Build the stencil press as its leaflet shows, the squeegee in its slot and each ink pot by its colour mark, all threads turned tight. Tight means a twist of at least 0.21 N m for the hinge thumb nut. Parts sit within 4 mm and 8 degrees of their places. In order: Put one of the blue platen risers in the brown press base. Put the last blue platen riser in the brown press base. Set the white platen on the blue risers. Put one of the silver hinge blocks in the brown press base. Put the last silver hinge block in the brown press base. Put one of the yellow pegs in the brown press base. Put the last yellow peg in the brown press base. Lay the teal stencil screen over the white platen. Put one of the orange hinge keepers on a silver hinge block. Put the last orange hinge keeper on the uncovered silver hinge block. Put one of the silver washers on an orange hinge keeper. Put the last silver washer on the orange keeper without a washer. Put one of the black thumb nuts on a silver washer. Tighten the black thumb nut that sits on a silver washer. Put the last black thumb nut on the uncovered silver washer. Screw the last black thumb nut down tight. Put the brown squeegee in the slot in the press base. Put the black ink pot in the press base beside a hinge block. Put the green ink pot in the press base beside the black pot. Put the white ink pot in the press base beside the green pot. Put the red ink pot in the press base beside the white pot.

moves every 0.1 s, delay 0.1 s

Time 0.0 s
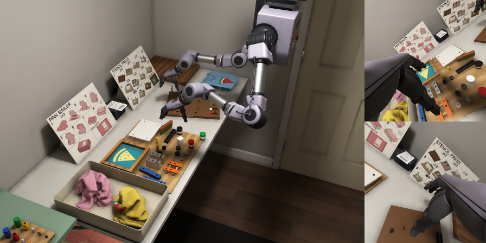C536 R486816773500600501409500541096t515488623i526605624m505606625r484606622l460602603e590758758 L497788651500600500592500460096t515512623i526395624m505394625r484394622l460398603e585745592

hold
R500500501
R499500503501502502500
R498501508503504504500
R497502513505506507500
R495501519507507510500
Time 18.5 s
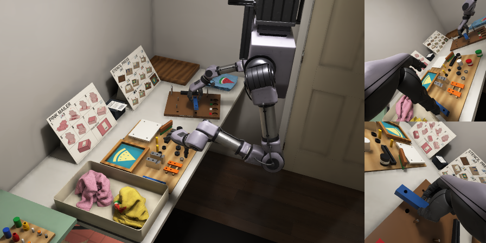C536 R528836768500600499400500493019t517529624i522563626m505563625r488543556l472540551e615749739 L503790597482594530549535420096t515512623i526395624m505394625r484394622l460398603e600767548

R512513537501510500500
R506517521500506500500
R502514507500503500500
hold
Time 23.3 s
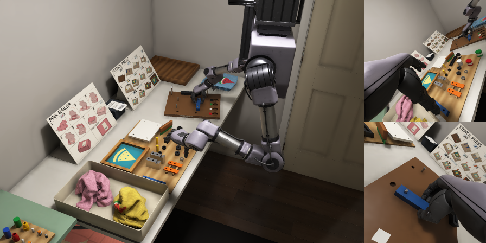C536 R534852786499600498400499507029t515524624i522568626m505568625r488542557l472540552e597752738 L503790596482594529549534420096t515512623i526395624m505394625r484394622l460398603e600767548

Rr500499506l500499505
hold
Rt500501500r500499504l500500502
hold
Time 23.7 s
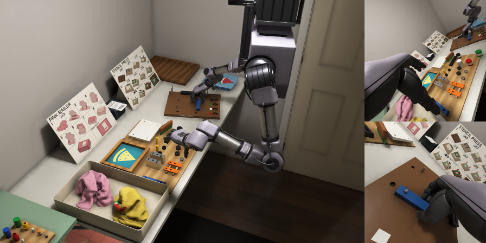C536 R533852786499600498400499507033t515522624i523571625m505571626r489540564l473538558e597752738 L503790596482594529549534420096t515512623i526395624m505394625r484394622l460398603e600767548

hold
R500488500
R500476500500502500500
R502471500500510500500
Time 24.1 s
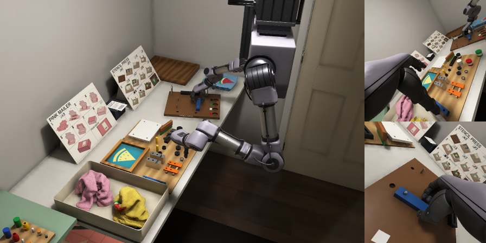C536 R533849786499600498400499507033t515523624i523571625m505571626r489540566l473538559e599752739 L503790596482594529549534420096t515512623i526395624m505394625r484394622l460398603e600767548

R501473497500518500500
R499475493500522500500
R498477489500523500500
R498478486500523501500
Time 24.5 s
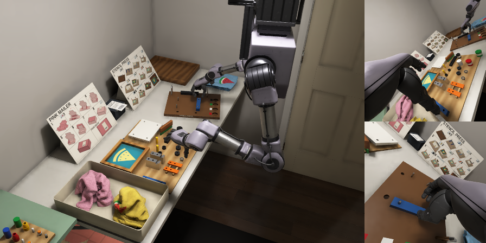C536 R534838784499600499405500530033t515523624i523571625m505571626r489540566l473538559e614749739 L503790596482594530549534420096t515512623i526395624m505394625r484394622l460398603e600767548

R499479482500524501500
R499482474500529500500
R498486466500533500500
R498492461501535500500
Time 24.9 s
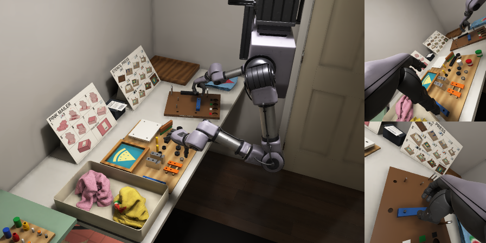C536 R533830777499600499419500559033t515523624i523571625m505571626r489540566l473538559e623750734 L503790597482594530549535420096t515512623i526395624m505394625r484394622l460398603e600767548

R499496460501536500500
R498499459500536500500
R498500459500536499500
R498501459500535499500
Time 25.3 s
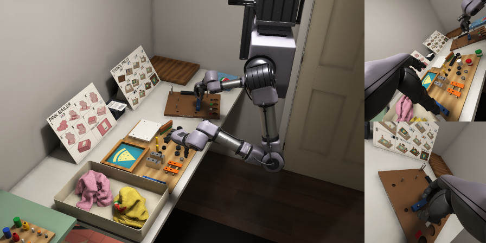C536 R533827761498600500457499590033t515523624i523571625m505571626r489540566l473538559e622761716 L503790596482594529549534420096t515512623i526395624m505394625r484394622l460398603e600767548

R498501458500535499500
R498502458499535499500
R497501459499534499500
R498501461499533498500
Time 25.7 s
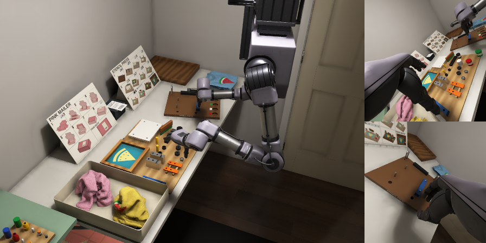C536 R532827745498600501505499600033t515523624i523571625m505571626r489540566l473538559e610771695 L503790596482594529549534420096t515512623i526395624m505394625r484394622l460398603e600767548

R498501465499529498500
R498501474500522499500
R499501482500515499500
R500501490499508499500
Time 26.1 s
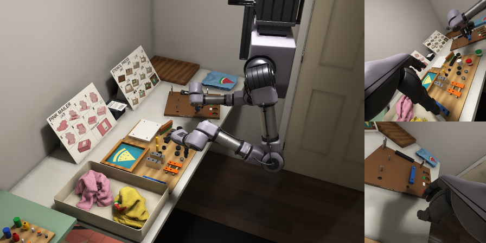C536 R532828730499600501547499588033t515523624i523571625m505571626r489540566l473538559e598772682 L503790596482594529549534420096t515512623i526395624m505394625r484394622l460398603e600767548

hold
hold
hold
B500501500
B502505501
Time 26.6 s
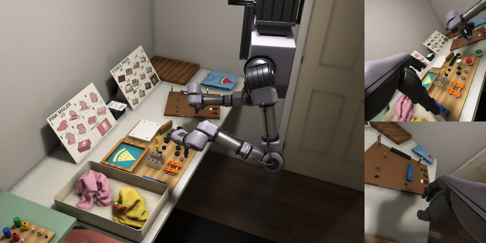C536 R532828729500600500551500586033t515523624i523571625m505571626r489540566l473538559e596772680 L503790596482594529549534420096t515512623i526395624m505394625r484394622l460398603e600767548

B504513502
B507522503
B510530505
B513537506
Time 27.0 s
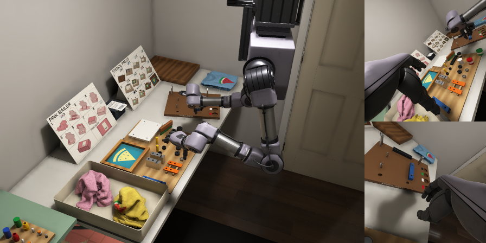C536 R530828726500600500550500586033t515523624i523571625m505571626r489540566l473538559e594772676 L502790593482594529549535420096t515512623i526395624m505394625r484394622l460398603e598767544

B516544507
B518551508
B519557509
B520562510
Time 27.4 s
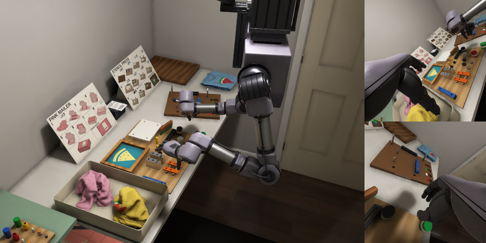C536 R519828706500600500548500587033t515523624i523571625m505571626r489540566l473538559e584772659 L493790573481594529551534421096t515512623i526395624m505394625r484394622l460398603e591767527

B521565510
B523567511
B524570511
B524570511
